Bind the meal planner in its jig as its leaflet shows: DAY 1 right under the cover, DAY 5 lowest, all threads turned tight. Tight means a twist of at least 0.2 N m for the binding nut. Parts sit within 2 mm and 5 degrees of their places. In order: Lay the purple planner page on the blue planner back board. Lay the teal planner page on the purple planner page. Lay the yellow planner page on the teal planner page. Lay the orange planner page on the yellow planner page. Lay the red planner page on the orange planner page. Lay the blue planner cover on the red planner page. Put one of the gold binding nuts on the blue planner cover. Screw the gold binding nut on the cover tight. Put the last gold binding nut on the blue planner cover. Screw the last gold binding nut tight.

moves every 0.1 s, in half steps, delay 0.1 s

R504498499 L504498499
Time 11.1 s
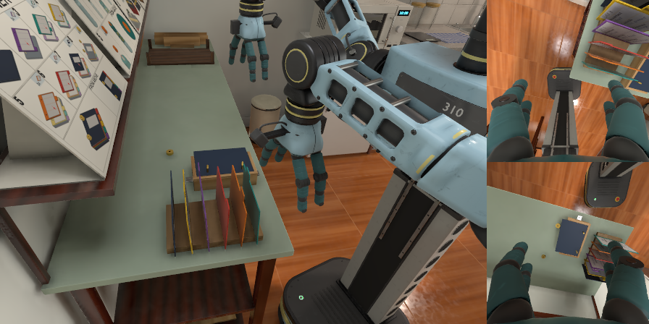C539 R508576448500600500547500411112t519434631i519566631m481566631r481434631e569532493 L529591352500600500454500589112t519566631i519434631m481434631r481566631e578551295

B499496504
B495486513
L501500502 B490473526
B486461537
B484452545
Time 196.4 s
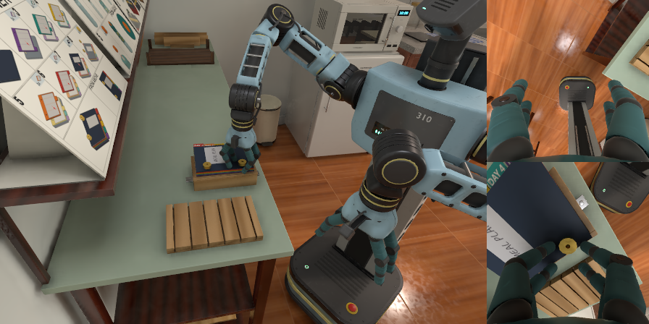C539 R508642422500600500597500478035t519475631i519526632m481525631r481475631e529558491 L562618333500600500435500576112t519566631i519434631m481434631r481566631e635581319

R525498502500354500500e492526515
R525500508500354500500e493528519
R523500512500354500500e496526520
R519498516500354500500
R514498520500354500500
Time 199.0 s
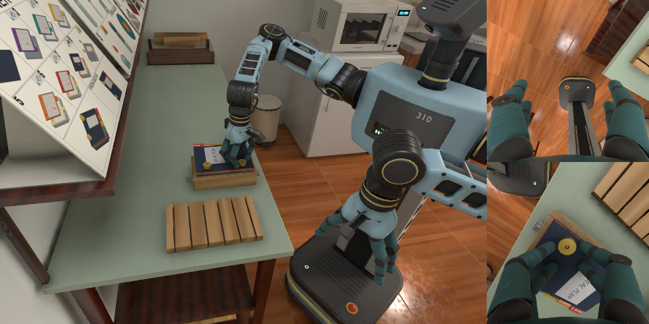C539 R505642430500600500436500423026t519479631i519521632m481522631r481479631e528573502 L562618333500600500435500576112t519566631i519434631m481434631r481566631e635581319

Rt500507500i500494499m500490500r500505500
Rt500498499i500499499m500495500r500505500
Rt500506498i500490496m500496498r500506498
Rt500514495i500478491m500485493r500517492
Rt500522491i500468484m500476486r500526485
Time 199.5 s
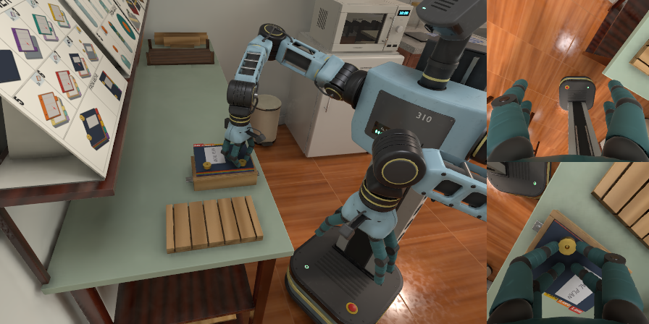C539 R505642430500600500436500423019t519482631i519517631m481509629r481491629e528573502 L562618333500600500435500576112t519566631i519434631m481434631r481566631e635581319

R504498502500506500500t500525489i500465481m500475485r500525484
R510498505500544500500t500524489i500466481m500479487r500521487
R515498508500590500500t500523489m500480487
R521498509500624500500t500522490i500467482m500481488r500520488
R523498509500636500500e505502509
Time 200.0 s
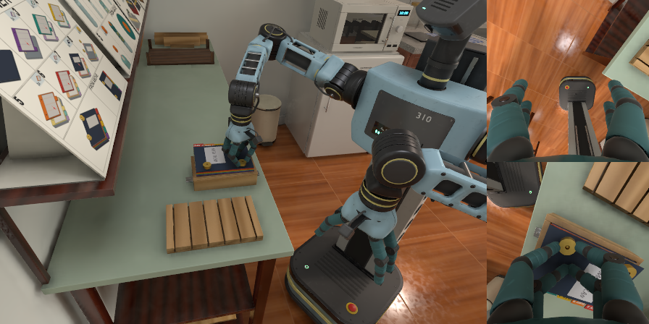C539 R506642431500600500411500455017t519483631i519516631m481506627r481495627e529573504 L562618333500600500435500576112t519566631i519434631m481434631r481566631e635581319

R521498503500620500500e501502502
R517498501500596500500
R514498498500576500500
R513498497500568500500
R513498497500566500500
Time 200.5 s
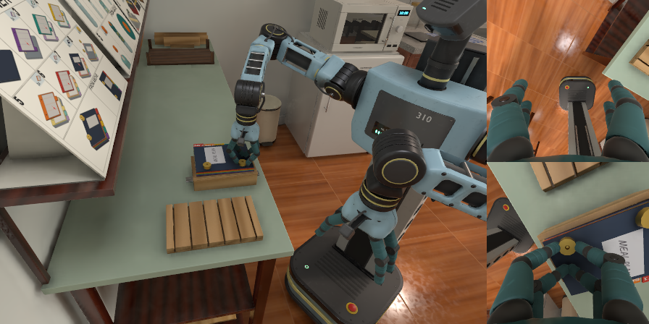C539 R510642432500600500403499525018t518483631i519517631m481506627r481495627e529573504 L562618333500600500435500576112t519566631i519434631m481434631r481566631e635581319

R512498495500564500500
R509498498499546498500
R506498498499526498500
hold
hold
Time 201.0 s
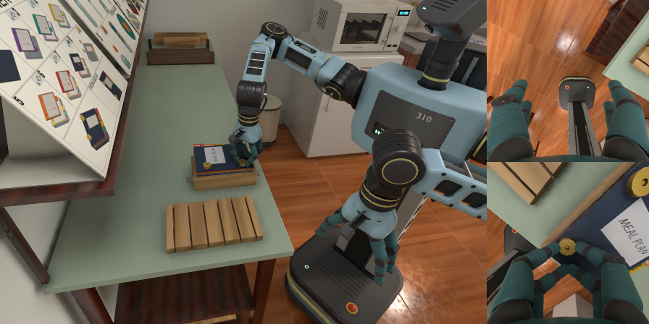C539 R511642431500600500415500552018t518483631i519517631m481506627r481495627e529572504 L562618333500600500435500576112t519566631i519434631m481434631r481566631e635581319

hold
R504498499500514500500i499467482r500519488
R506498498500526500500
R506498498500526500500
hold
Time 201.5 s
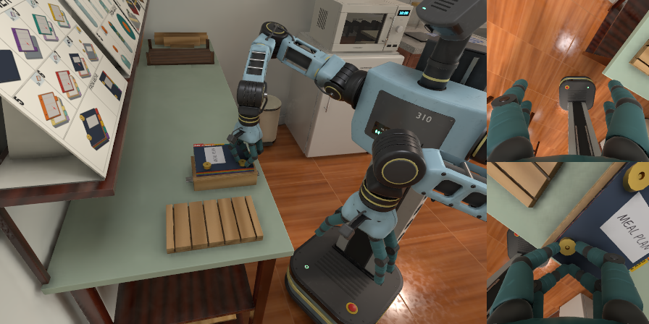C539 R512642431500600500420500561018t518483631i519517631m481506627r481495627e529572504 L562618333500600500435500576112t519566631i519434631m481434631r481566631e635581319

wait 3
Rt501511496i499482493m500490495r500510495
Rt499500500i500501500m500499500r500499500
Rt500498500i500502500m500502500r500498500
Rt500496500i500504500m500504500r500496500
Rt501491499i500508499m500513501r500487501
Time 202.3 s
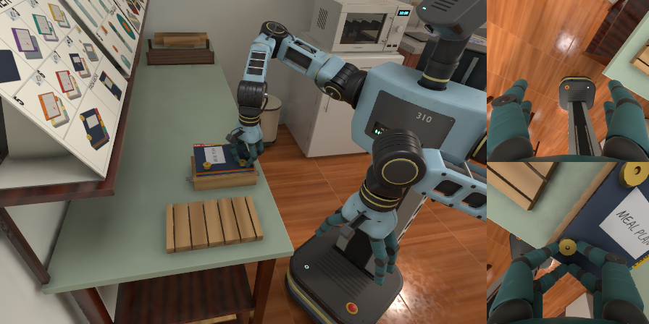C539 R512642431500600500422500563024t517480631i519520632m481508628r481492628e529572504 L562618333500600500435500576112t519566631i519434631m481434631r481566631e635581319

Rt501491499i500508499m500514502r500485502
Rt501496500i500505499m500513502r500487502
Ri500501500m500509502r500491502
Rt500502500
Rt500501500
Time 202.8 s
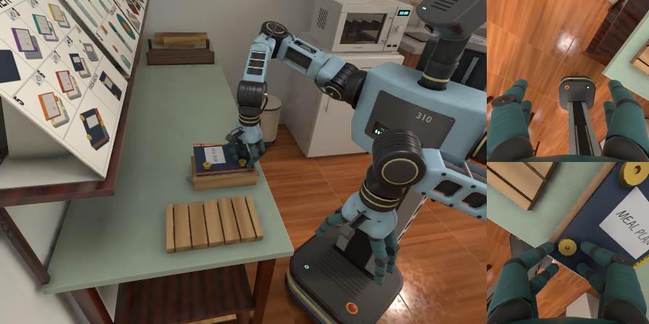C539 R512642431500600500422500563036t518474631i519526631m481524631r481476631e529572504 L562618333500600500435500576112t519566631i519434631m481434631r481566631e635581319

hold
Rm500501500
Rr500499500
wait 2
R503498500e502480490
Re507458484
Re513436476
Re518426469
R503488503e522430471
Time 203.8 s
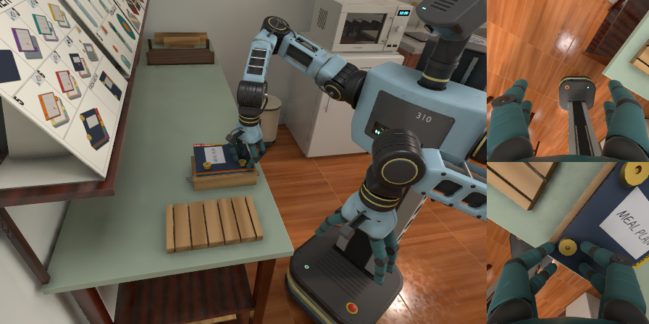C539 R512642431501600500422500563036t518474631i519526631m481525631r481475631e531563501 L562618333500600500435500576112t519566631i519434631m481434631r481566631e635581319

R501464507e522452489
R500442518
R500430540
R500434568
R499440598e548542590
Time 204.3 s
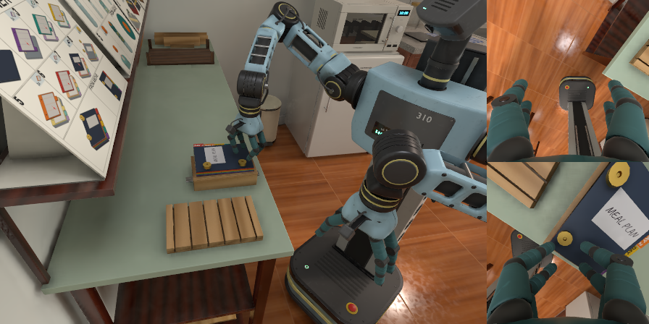C539 R511633435500600499422500563035t518474631i519526631m481525631r481475631e538559507 L562618333500600500435500576112t519566631i519434631m481434631r481566631e635581319

R500448618503500500500e565538592
R499454629e584516584
R500456633
R500456636
R501456638
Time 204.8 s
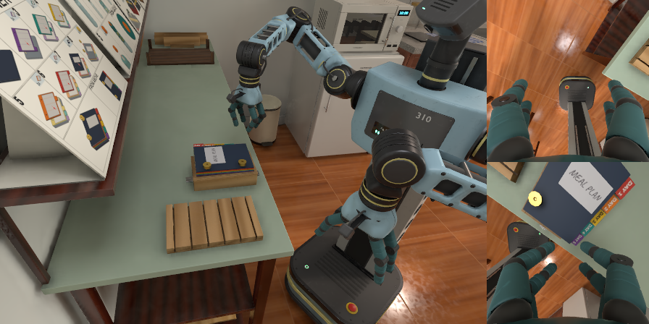C539 R510622460500600499422501563035t518474631i519526631m481525631r481475631e557561524 L562618333500600500435500576112t519566631i519434631m481434631r481566631e635581319

R499456638
R500460621
R502474580
R501486538
hold
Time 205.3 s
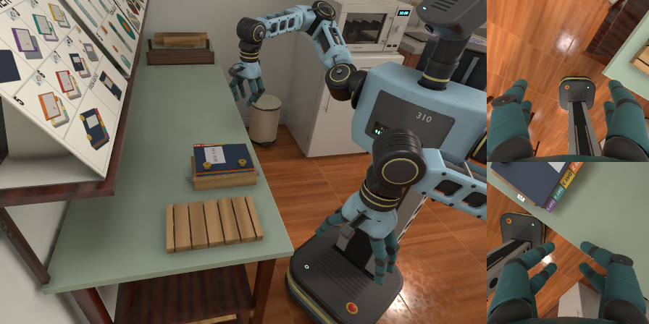C539 R510615484500600499422501563035t518474631i519526631m481525631r481475631e572559529 L562618333500600500435500576112t519566631i519434631m481434631r481566631e635581319

hold
hold
hold
hold
hold
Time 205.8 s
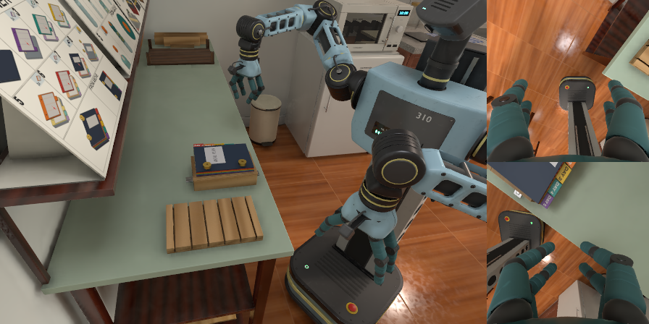C539 R510615484500600500422500563035t518474631i519526631m481525631r481475631e572559529 L562618333500600500435500576112t519566631i519434631m481434631r481566631e635581319

hold
hold
hold
hold
hold
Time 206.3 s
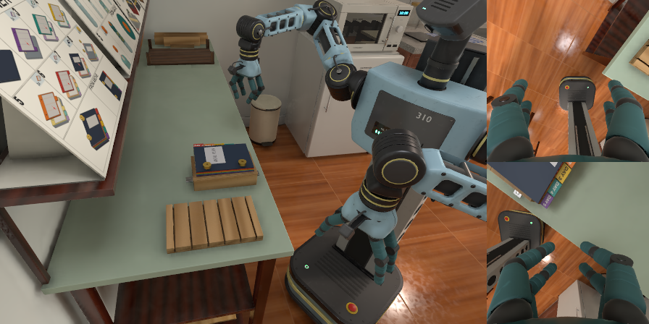C539 R510615484500600500422500563035t518474631i519526631m481525631r481475631e572559529 L562618333500600500435500576112t519566631i519434631m481434631r481566631e635581319

done
